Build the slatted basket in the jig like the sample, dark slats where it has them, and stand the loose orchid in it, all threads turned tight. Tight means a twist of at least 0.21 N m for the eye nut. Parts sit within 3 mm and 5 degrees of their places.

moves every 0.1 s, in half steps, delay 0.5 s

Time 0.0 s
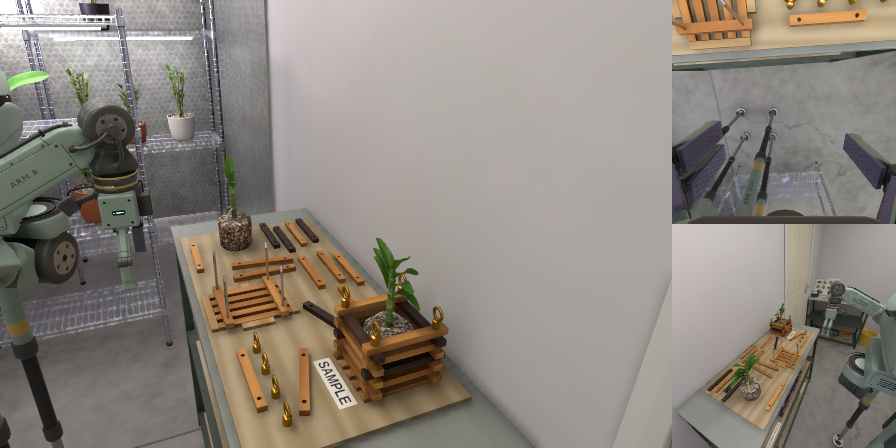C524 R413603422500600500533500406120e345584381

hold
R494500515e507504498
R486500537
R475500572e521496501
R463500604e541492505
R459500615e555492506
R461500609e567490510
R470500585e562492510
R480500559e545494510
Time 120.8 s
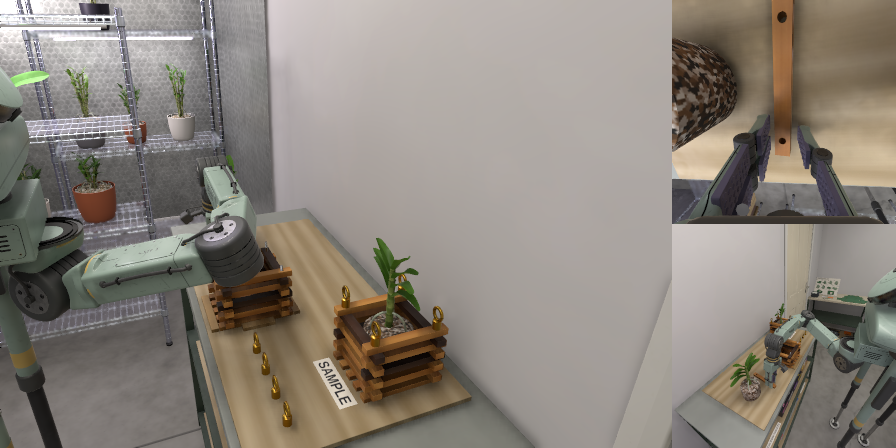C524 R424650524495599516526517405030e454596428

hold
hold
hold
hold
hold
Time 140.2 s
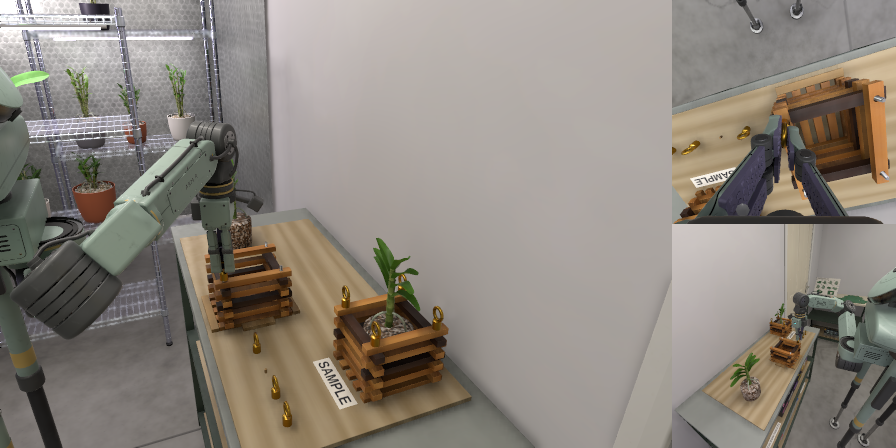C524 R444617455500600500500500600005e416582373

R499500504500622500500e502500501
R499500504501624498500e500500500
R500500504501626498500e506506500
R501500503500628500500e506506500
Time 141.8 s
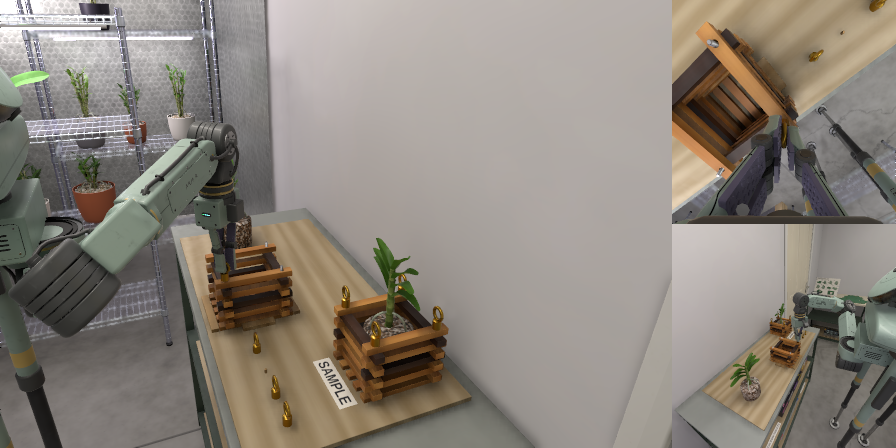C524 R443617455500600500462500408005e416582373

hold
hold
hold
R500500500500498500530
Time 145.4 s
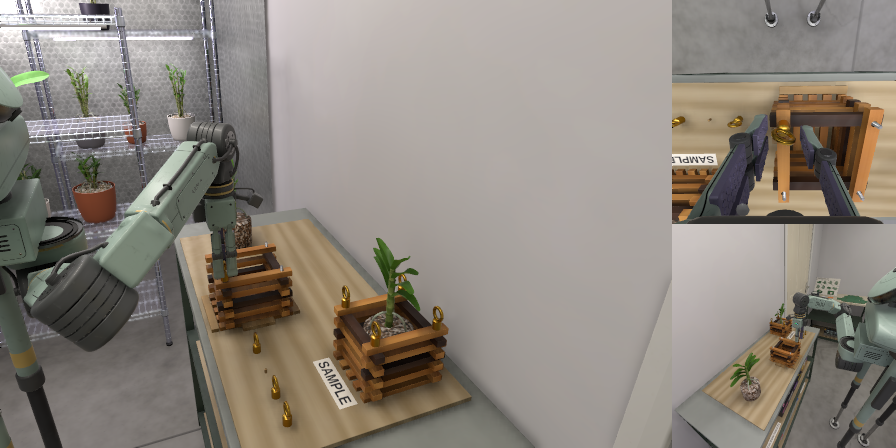C524 R443617455500600500451500587036e420587374

hold
R502500501500504500464
R502500501500510500500
R500500500500522500500
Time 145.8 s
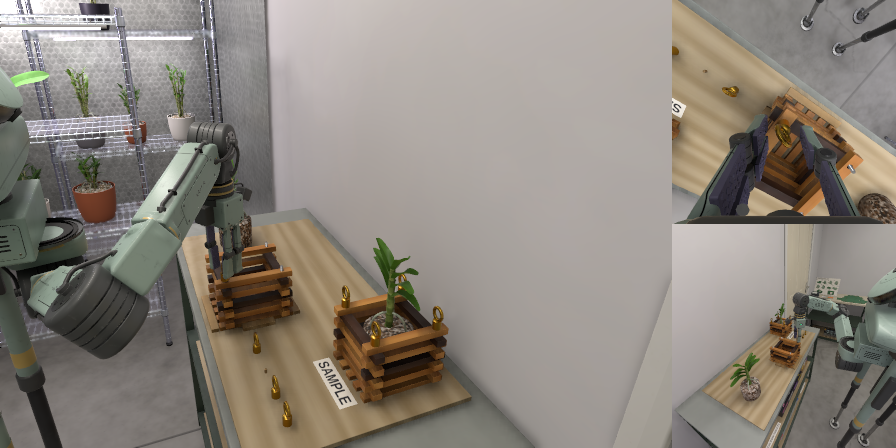C524 R443617455500600500415500552036e423591374

R501500498500536500500e481478493
R499500497500556500500
R500500500500578500500e458450493
R500500500500600500500e463458495
R500498500500616500500e480478497
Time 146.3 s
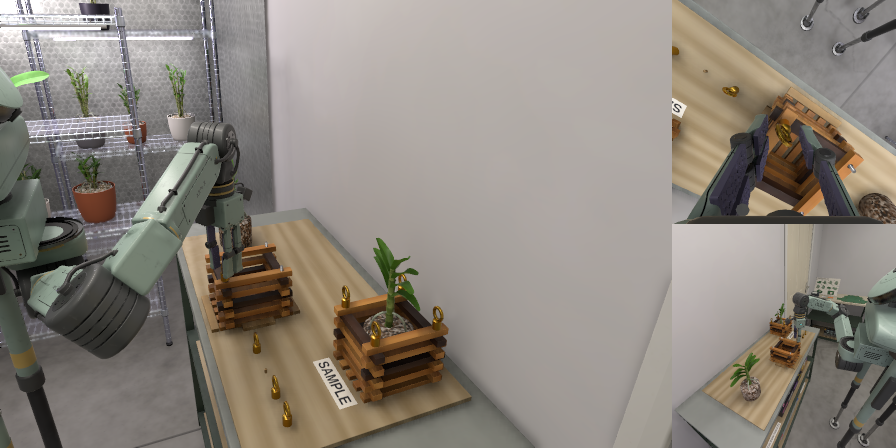C524 R444617456500600500416500555032e423591375

R500500500500622500500e500500500
R500498500500626500500e504504500
R499498502500624500500e502502501
R497500501500624500500e496496500
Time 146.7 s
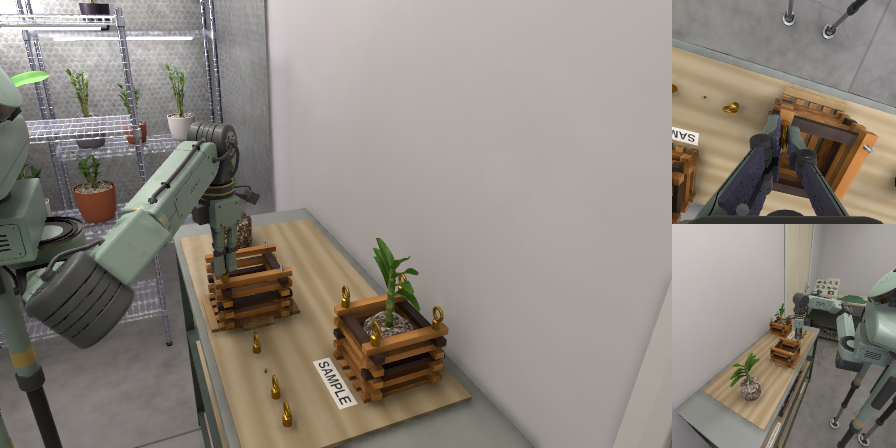C524 R444617455500600500443500582006e418584373

R499500502501626498500e494494500
R500500500500628500500e502500501
R500500500500624500500e504502501
R499500502500626500500e502500501
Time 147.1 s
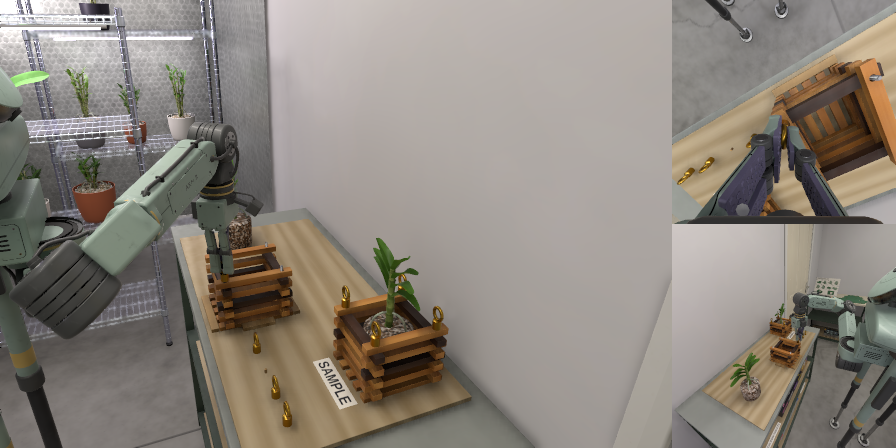C524 R444618455500600500523500597005e416582373

R499500502500624500500e499498502
R499500502500624500500e501498503
R502500501500628500500e501500503
R502500501500624500500e506504502
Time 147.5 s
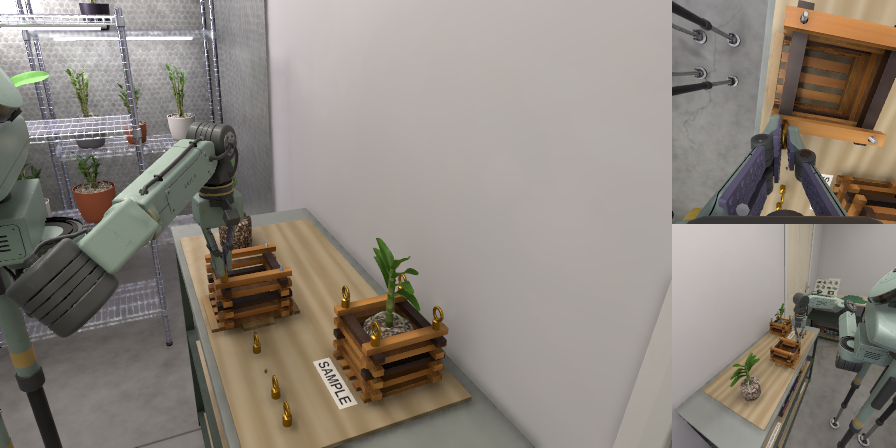C524 R443618455500600500590500544005e415581373

R502500501500626500500e506504502
R501500503500628500500e504500501
R501500503500626500500e501498503
R502500501500626500500e497496501
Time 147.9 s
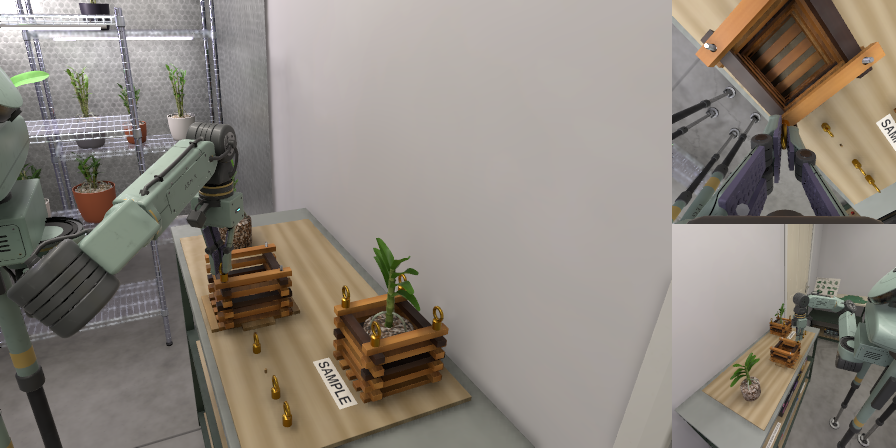C524 R443618455500600500591500459005e415581373

R502500501500624500500e496494500
R502500501500624500500e502502501
R502500501500624500500e503504499
R502500501500622500500e498498499
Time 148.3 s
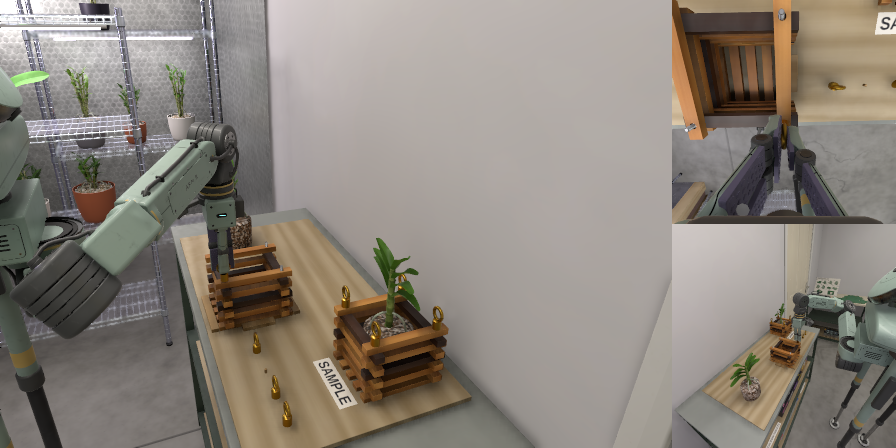C524 R443618455500600500526500404005e416582373

R502500501500612500500e494492500
R500500500500596500500e494494500
R500500500500560500500
R500500500500524500500
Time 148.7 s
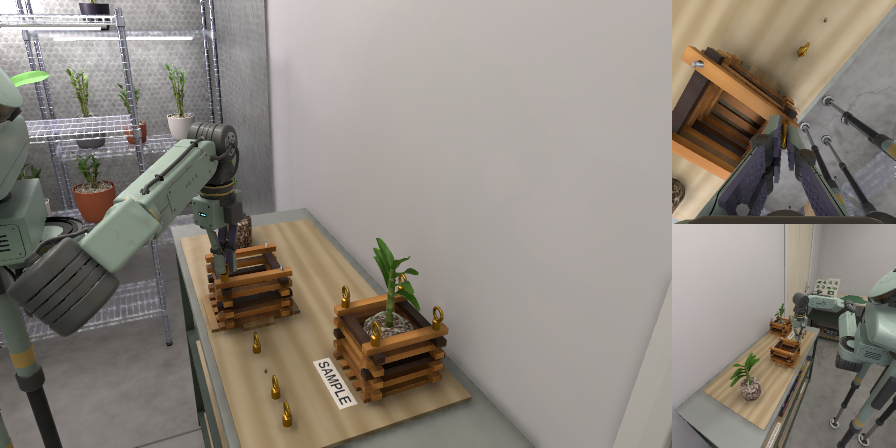C524 R444618455500600500442500419005e416581373

hold
hold
R502500501500498500530
R502500501500494500500
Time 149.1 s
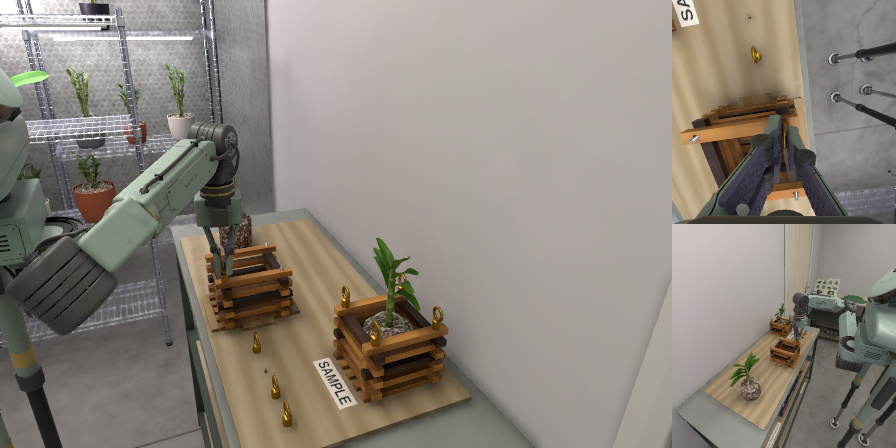C524 R444618455500600500401500483005e415581373

R502500501500482500500
R500500500500466500500
R497500501500438500500
R497500501500414500500e525528503
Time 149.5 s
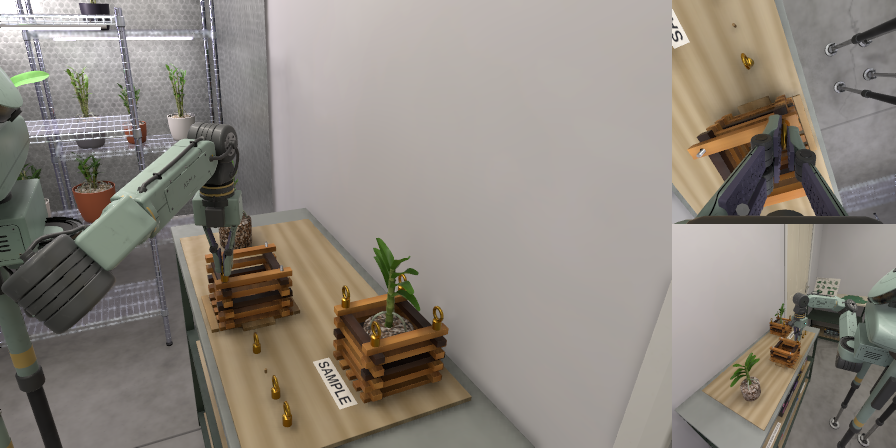C524 R444618455500600500400500494005e414580373

R500500500500392500500e518520503
R500500500500382500500e508510501
R500500500500376500500e499498502
R500500500500374500500e497496501
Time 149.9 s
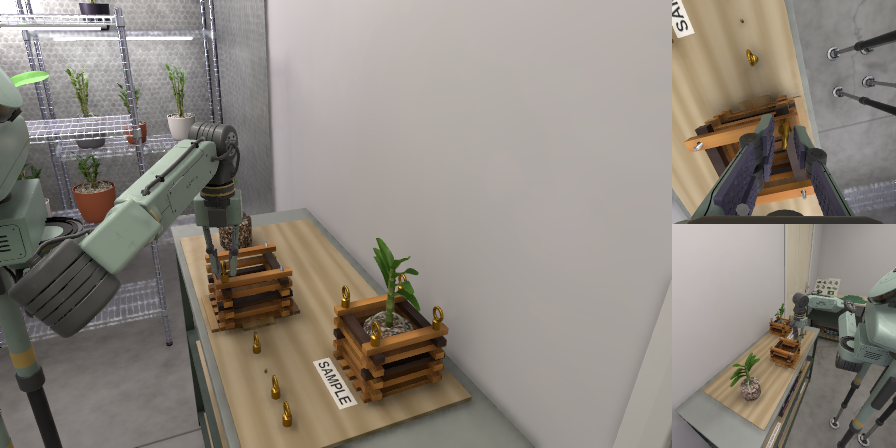C524 R444618455500600500402500481026e416582373

R500500500500374500500e500498500
R500500500500372500500e504502501
R500500500500372500500e502502501
R498500499500376500500e498500499
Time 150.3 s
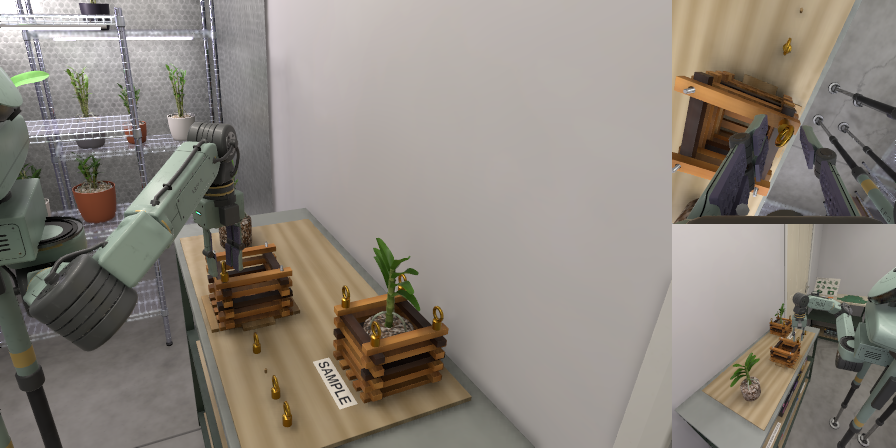C524 R444618456500600500437500422036e420587374

R498500499500374500500e500500500
R500500500500374500500e502500501
R500500500500374500500e502502501
R500500500500376500500e496494500
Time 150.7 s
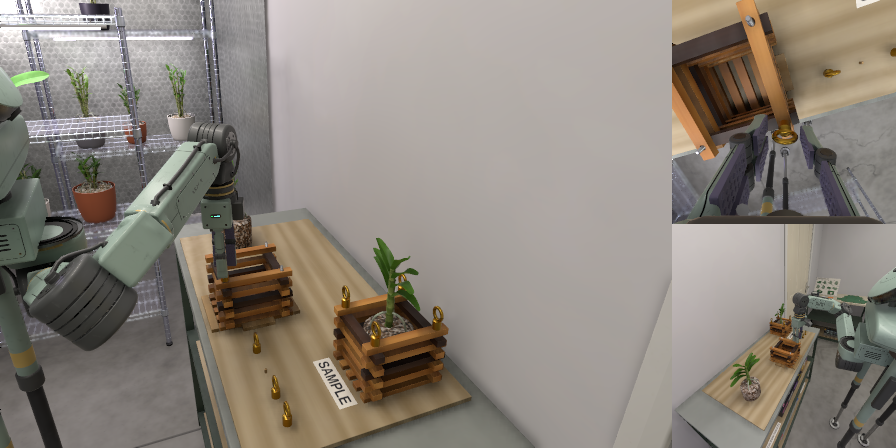C524 R444618456500600500522500402036e420587374

R500500500500376500500e494494498
R500500500500372500500e498498499
R501500498501374498500e503508499
R501500498501374498500e503508499
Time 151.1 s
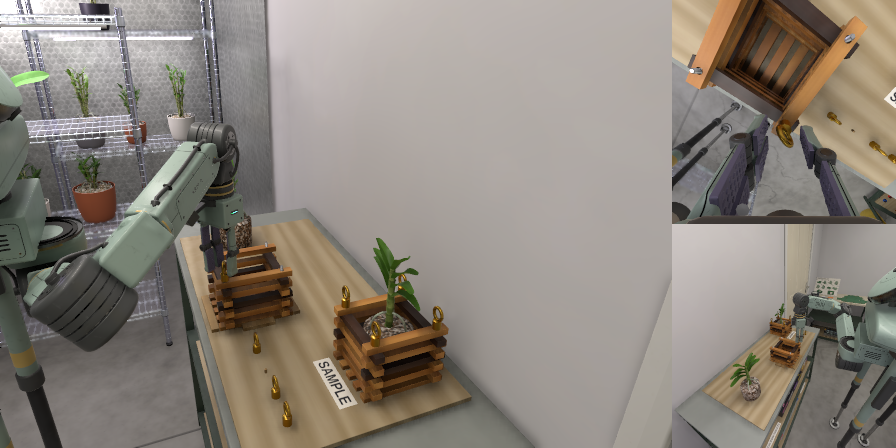C524 R443618455500600500589500455036e420587374

R500500500500374500500e502502501
R500500500500376500500e499498502
R500500500500372500500e496494500
R500500500500372500500e494494498
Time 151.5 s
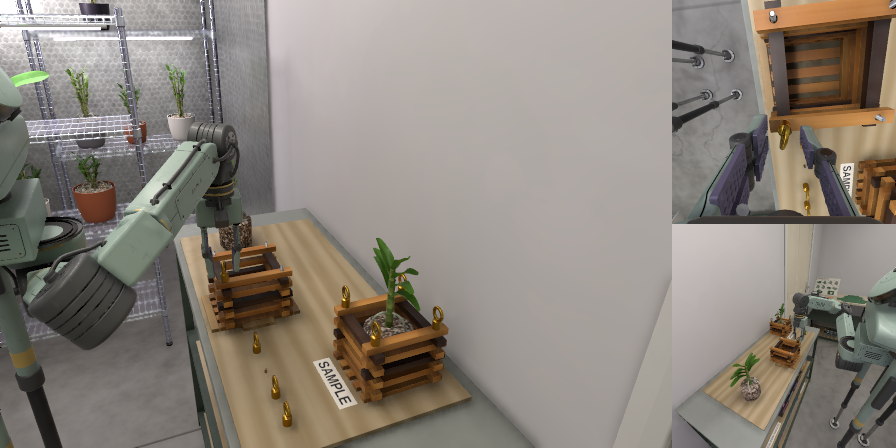C524 R443618455500600500592500540036e420587374

R500500500500374500500e496496499
R502500501500378500500e516518504
R502500501500392500500e518520504
R502500501500414500500e512514502
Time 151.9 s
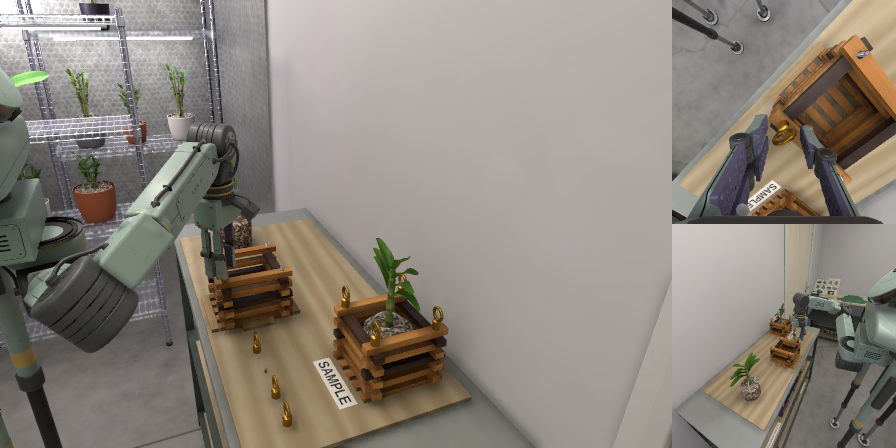C524 R444618455500600500527500596036e420588374

R500500500500448500500
hold
hold
hold
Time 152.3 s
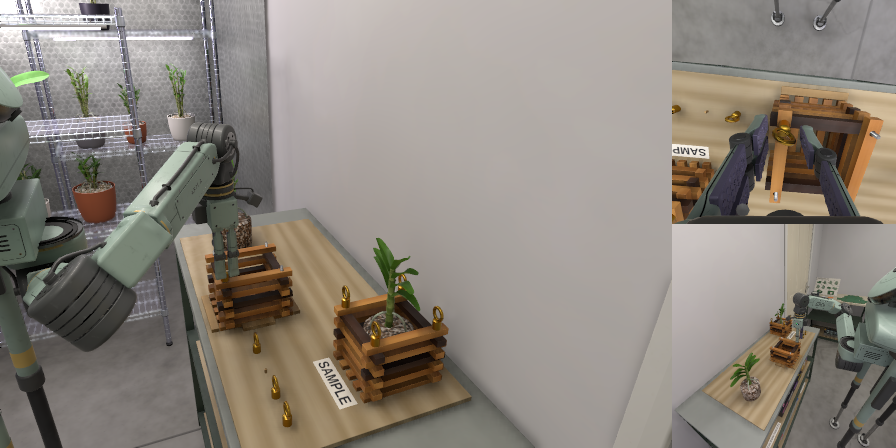C524 R444618455500600500443500582036e421588374

R500500500500504500464
R500500500500510500500
R500500500500520500500e486482497
R500500500500534500500
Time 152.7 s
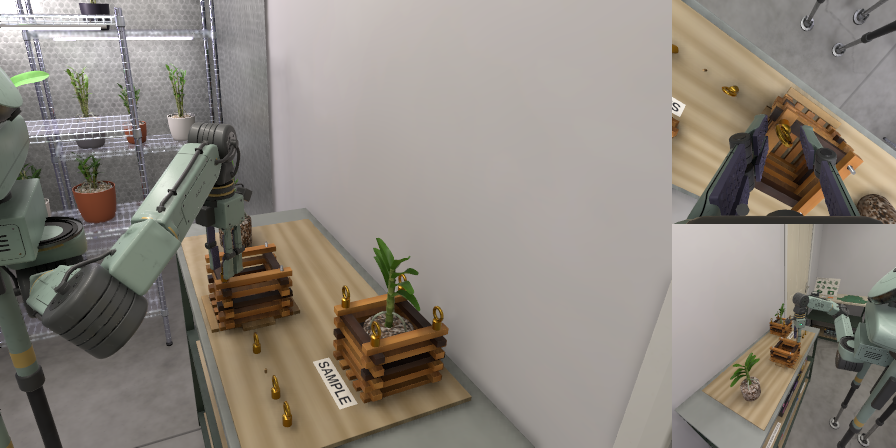C524 R444618455500600500415500552036e423591374

R500500500500554500500e470464495
R500500500500574500500
R500498500500596500500e472468496
R498498499500612500500e488486498
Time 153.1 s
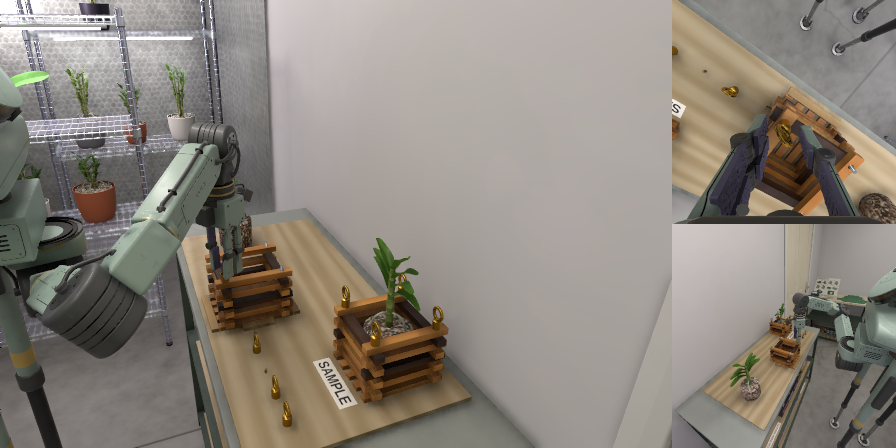C524 R444618455500600500416500555032e423590374

R498498499500618500500e500500500
R500498500500620500500e502502501
R500498500500620500500e500500500
R500498500500620500500e496496499
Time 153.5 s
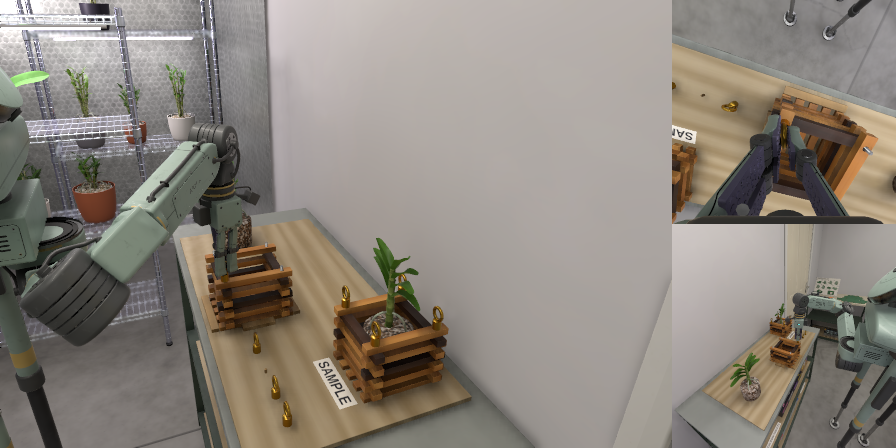C524 R444618455500600500440500580006e417584373

R500498500500620500500e497496501
R499498502500620500500e499498502
R499498502500618500500e504502501
R499500502500620500500e504502501
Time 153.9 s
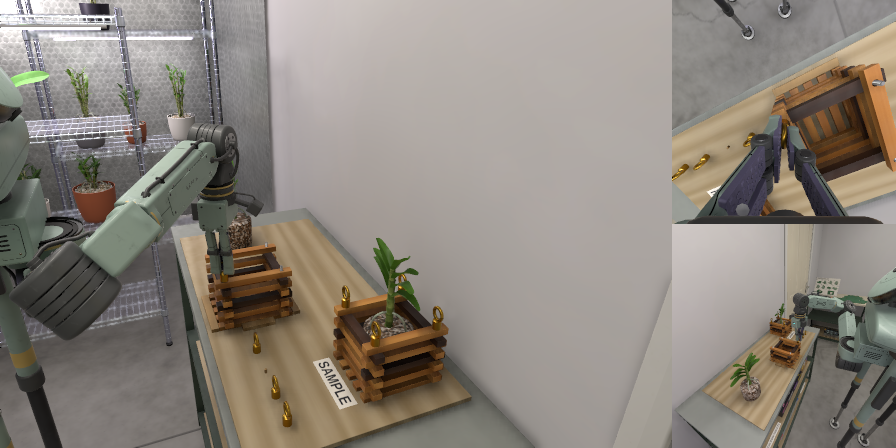C524 R444618455500600500517500599005e416582373

R501500503500620500500e504502501
R501500503501620498500e502502501
R501500503500620500500e502502501
R501500503500618500500e500498500
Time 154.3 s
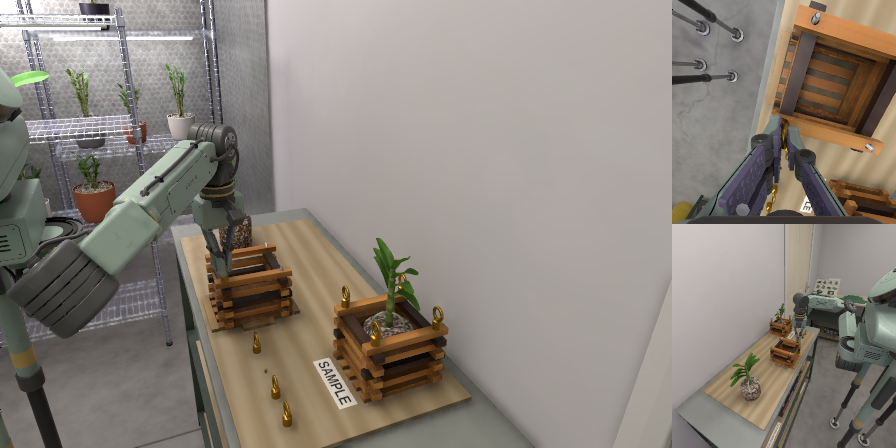C524 R443618455500600500585500553005e415582373

R502500501500620500500e500498500
R502500501500618500500e500498500
R501500503500608500500e503506497
R501500503500590500500e496494500
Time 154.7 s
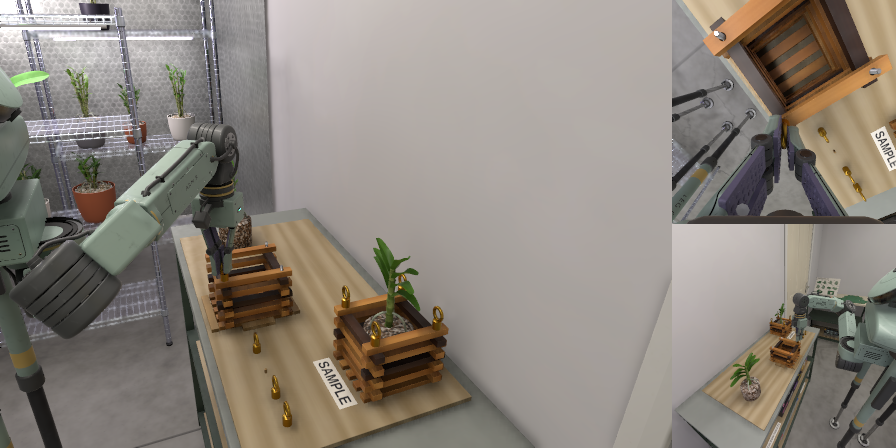C524 R443618455500600500596500471005e416582373

R501500503500554500500
R500500500501522498500
hold
R502500501500500500500
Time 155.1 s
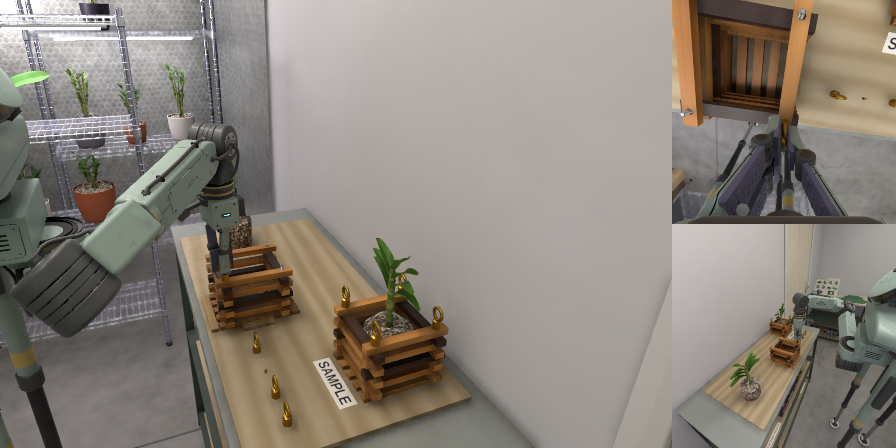C524 R444618455500600500543500410005e416582373

hold
hold
R500500500500498500530
R500500500500494500500
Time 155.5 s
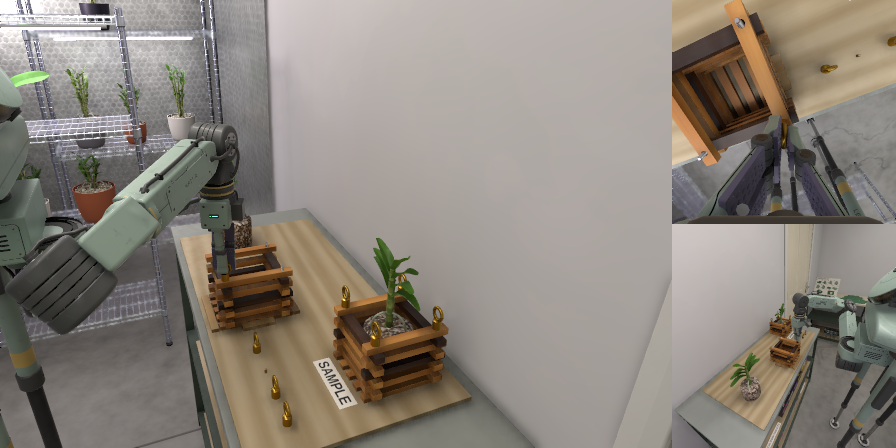C524 R443618455500600500501500400005e415580373

R499500502500482500500
R500500500500468500500
R500500500500446500500
R500500500500426500500e531538503
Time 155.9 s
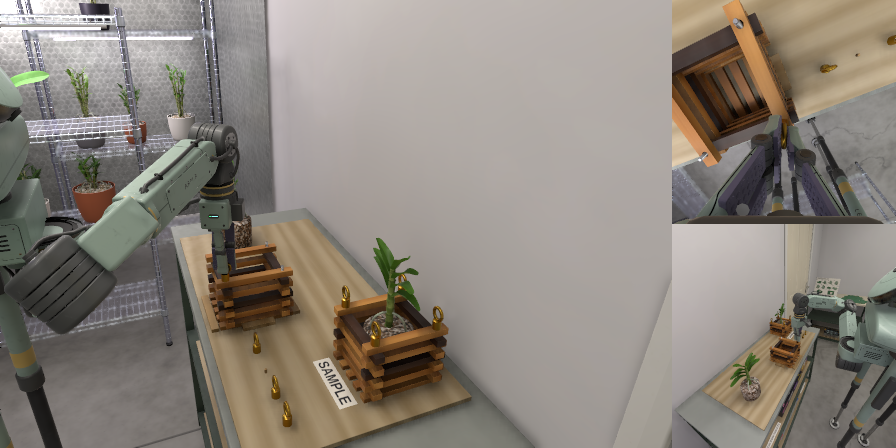C524 R444618455500600500501500400005e415580373

R500500500500408500500e515518501
R500500500500396500500e500500500
R498500499500392500500e496496499
R500500500500388500500e498498499
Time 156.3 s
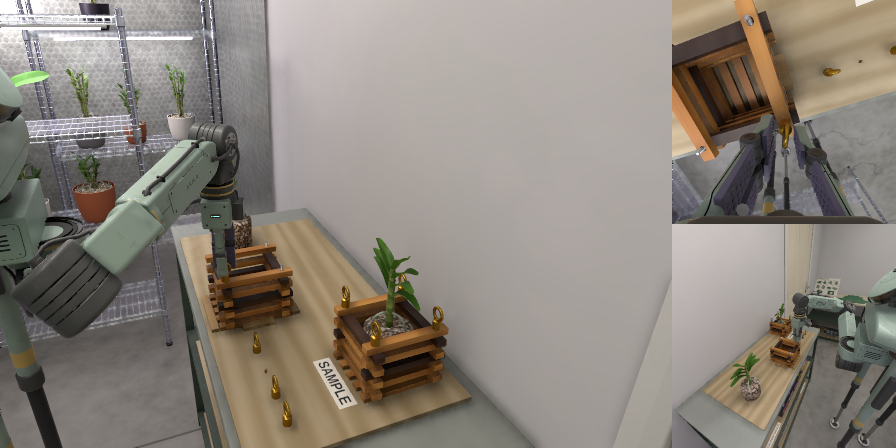C524 R444618456500600500513500401026e417583374

R500500500500390500500e502502501
R500500500500390500500e506506502
R500500500500392500500e500500500
R501500498500390500500e494494498
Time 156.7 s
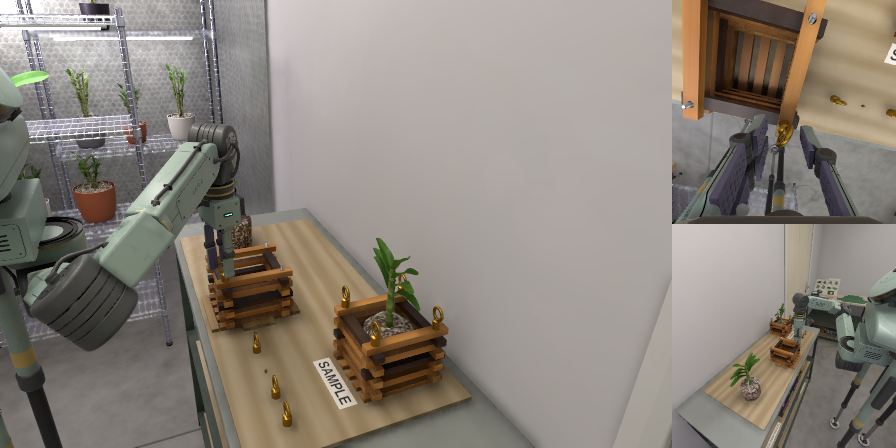C524 R444618456500600500567500425036e420587374

R501500498500390500500e494494498
R500500500500394500500e504504501
R500500500500408500500e498500499
R500500500500428500500e504506501
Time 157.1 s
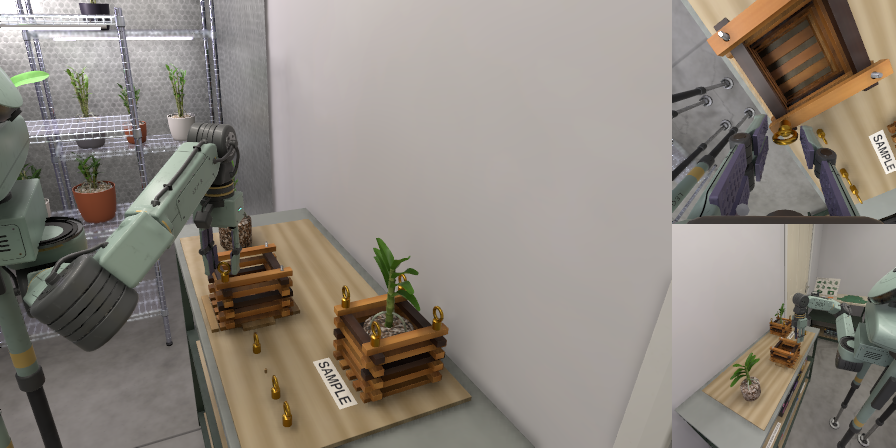C524 R443618456500600500600500494036e421587374

R500498500500458500500
hold
R500500500
hold
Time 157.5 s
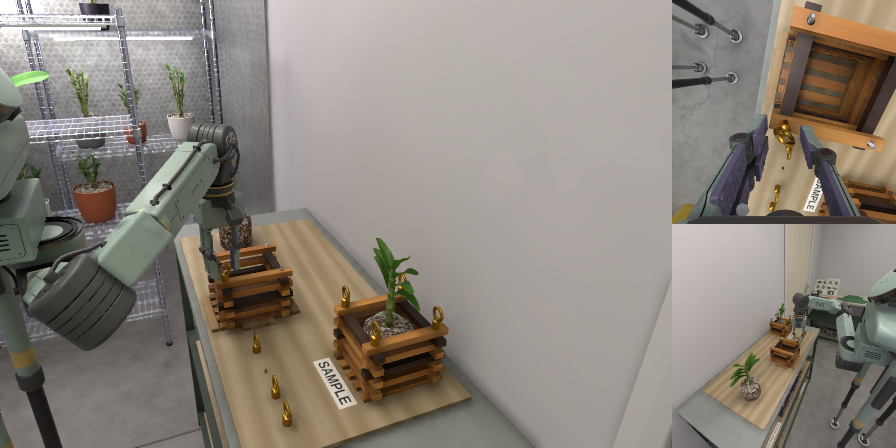C524 R444618455500600500575500566036e420587374

R500500500500500500464
R500500500500504500500
R503500499500508500500
R501500498500518500500
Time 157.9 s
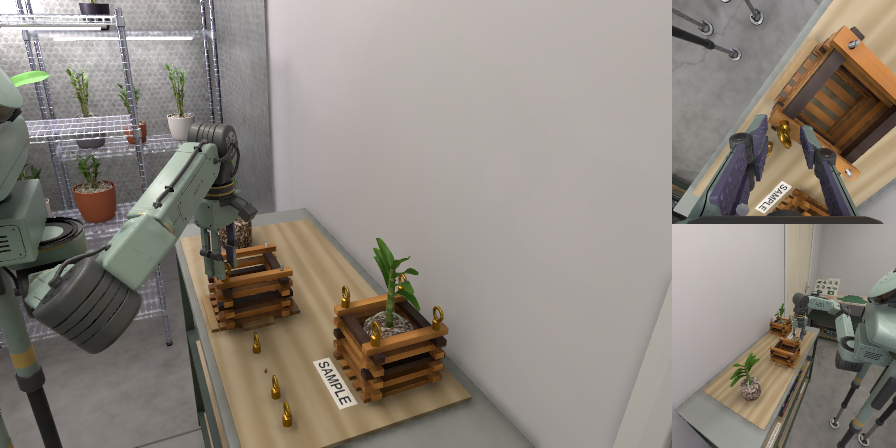C524 R444618455500600500548500587036e421588374

R500500500500530500500e482478496
R500500500500550500500
R500500500501570498500
R500500500500590500500e479476499
R500500500500604500500e493490502
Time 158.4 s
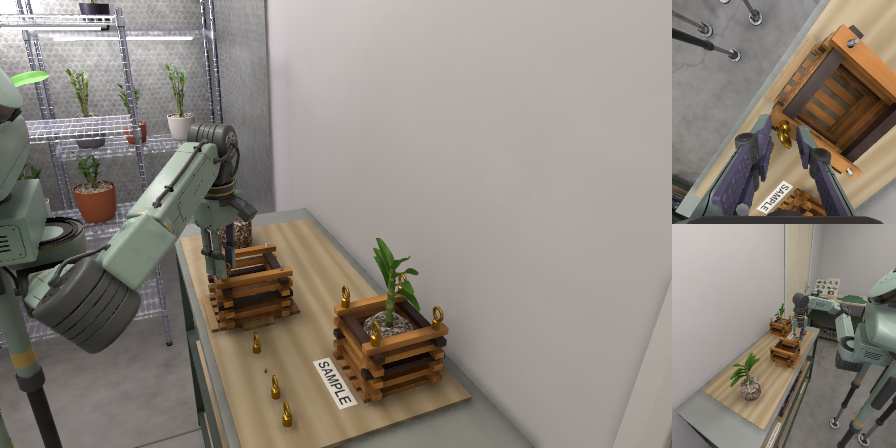C524 R444618455500600500551500586024e421588374

R499500502500610500500e506504502
R499500502500610500500e506504502
R499500502500610500500e499496502
R500500500500612500500e500500500
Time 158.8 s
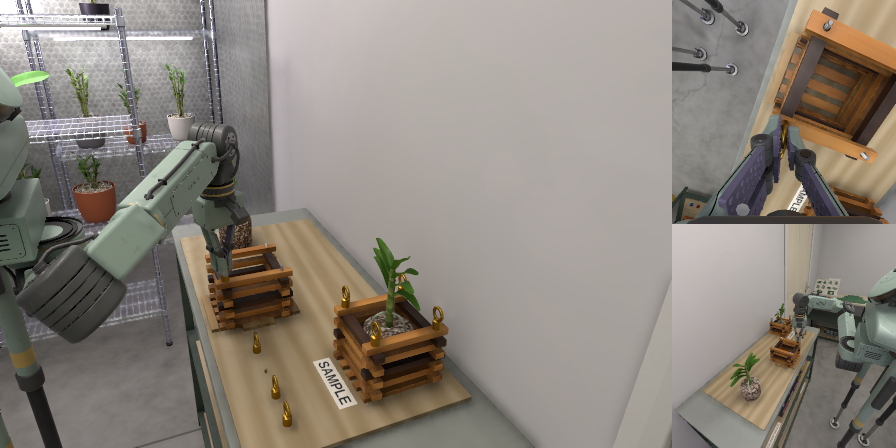C524 R444618455500600500576500565005e416583373

R502500501500612500500e502502501
R502500501500610500500e504504501
R501500503500610500500e501498503
R501500503500608500500e497492503
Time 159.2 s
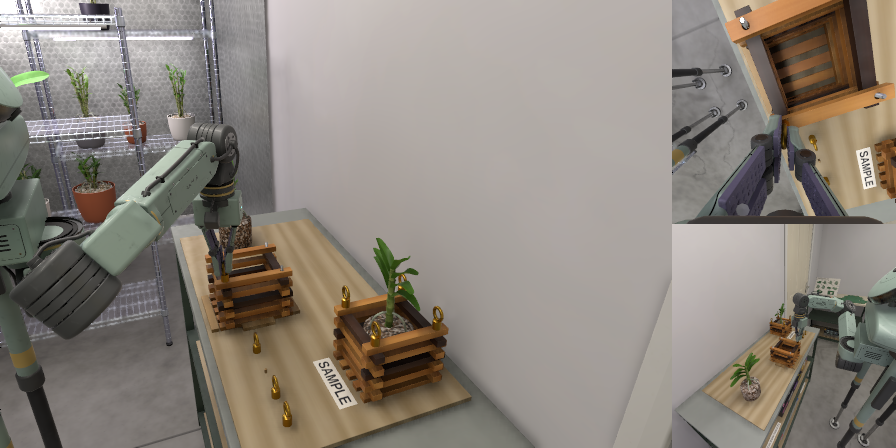C524 R444618455500600500600500497005e416582373

R501500503500600500500e497494501
R502500501500584500500e504504501
R502500501500568500500e508508501
R504500501500552500500
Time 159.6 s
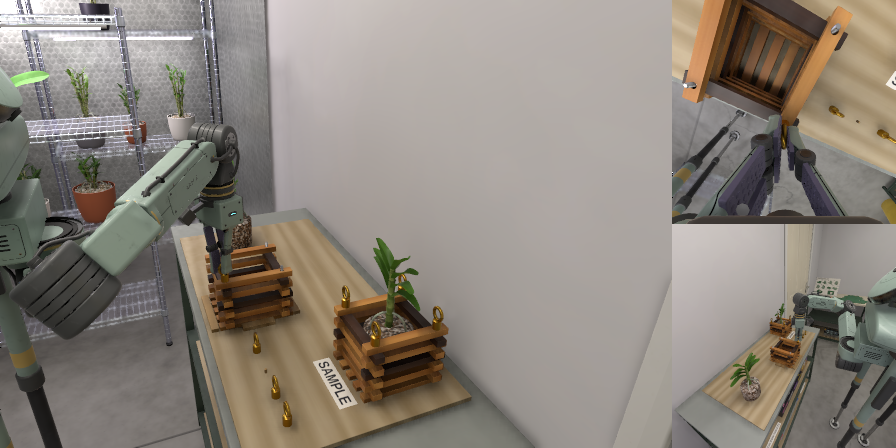C524 R444618455500600500568500427005e416582373

R504502501500532500500
hold
hold
hold
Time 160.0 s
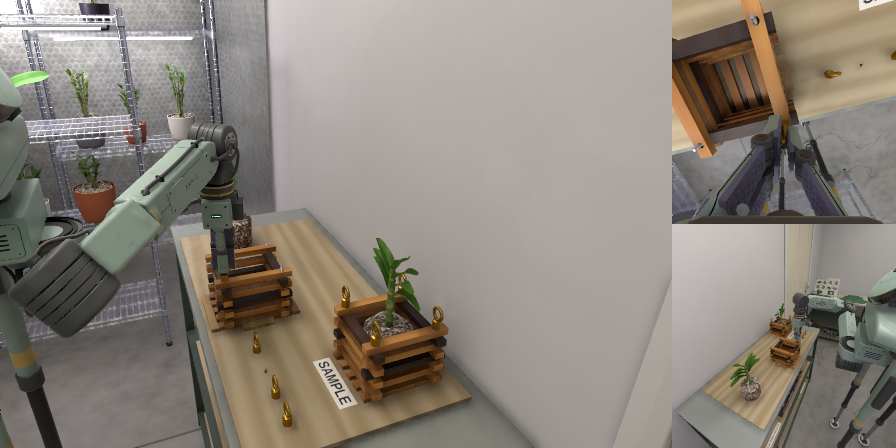C524 R444618455500600500507500400005e416582373

R504500501501504498516
hold
R502502501500502500500
hold
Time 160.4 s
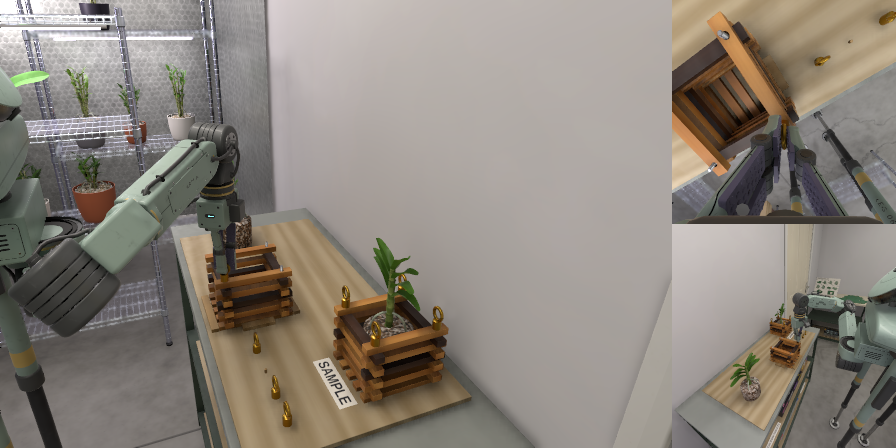C524 R443618455499600500484500401006e416581373

R500500500
hold
R500486500
R500464500e507496509
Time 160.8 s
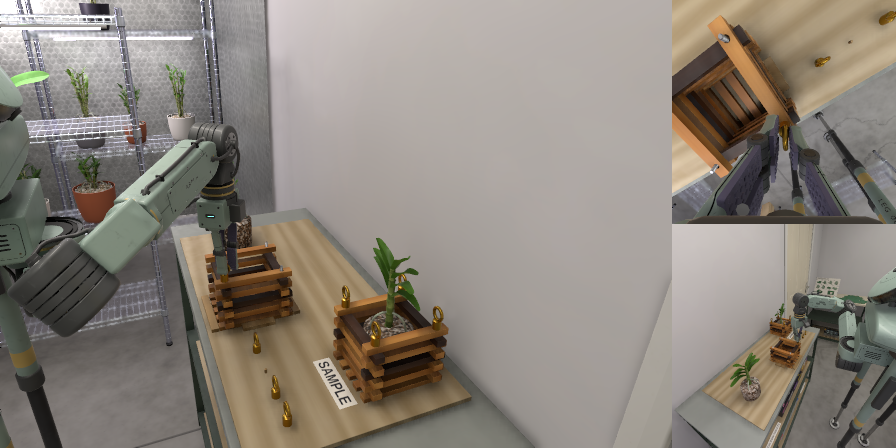C524 R444618456500600500483500401015e416581373

R505444491500492500500e514502509
R514434473500476500500
R529450447500452500500
R545480421500426500500e496542475
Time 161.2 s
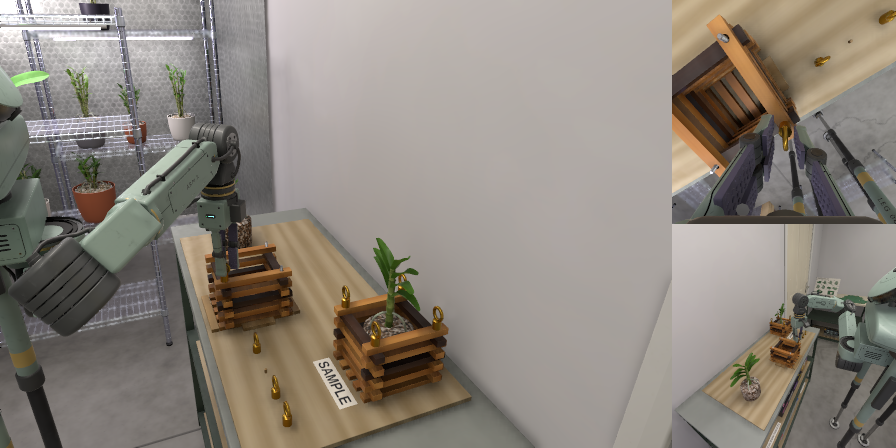C524 R444618456499600500483500401022e416581373

R557512404498408499500e470536461
R558530396498400499500e455530455
R559544394498396499500e455536455
R561552395498396499500e463544461
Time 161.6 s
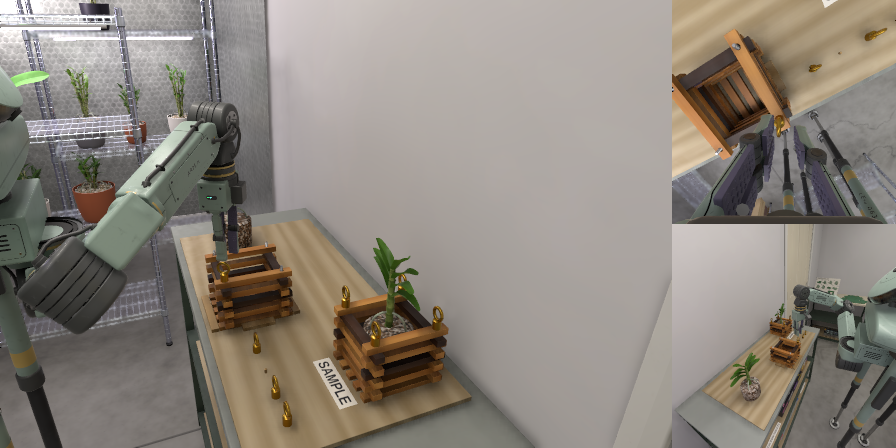C524 R446606452500600500494500400022e417581375

R559558398498396499500e471548468
R555560403499398497500e474544473
R555564405501398498500e462514477
R551564408499402497500e451478484
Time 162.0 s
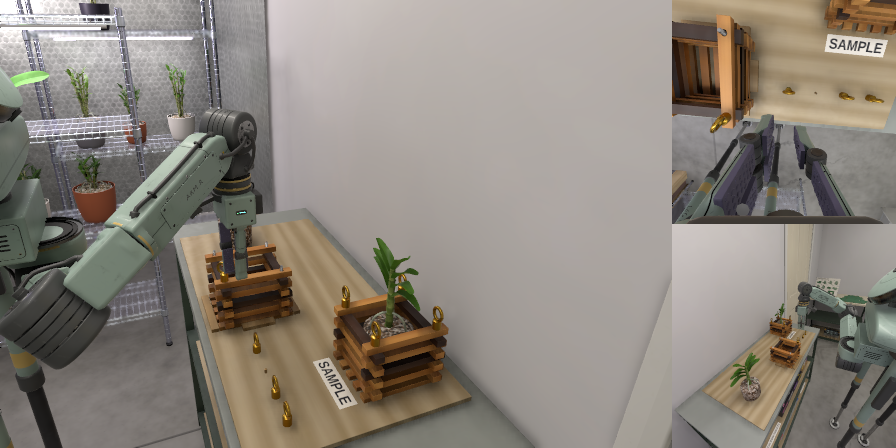C524 R457609433499600500555501417022e413589368

R551566408499406497500e452462491
R547564415499426497500e471484493
R539556431499452497500e492512493
R525542456499476497500
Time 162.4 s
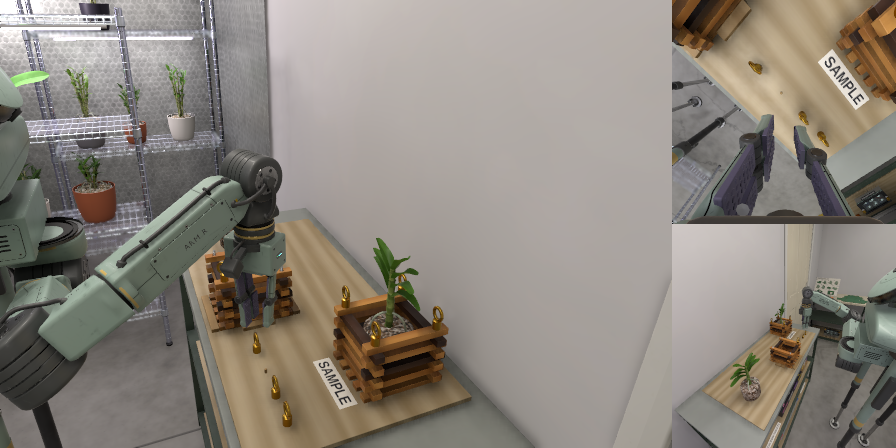C524 R468620413500600501596500474022e407599361

R512524479
R505510493498498499500
hold
hold
